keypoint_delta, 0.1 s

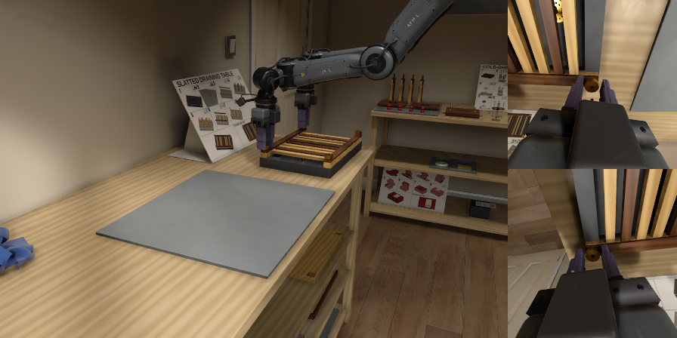R 193 393 1681, 0 100 0, -41 0 -91, 33. L 39 393 1388, 0 100 0, -59 0 -81, 33. Base. Camera 469, 0 32 95, 100 0 0

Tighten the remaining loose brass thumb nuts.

R500500500486500470513500530 L500500500519500527481500474 B500500500
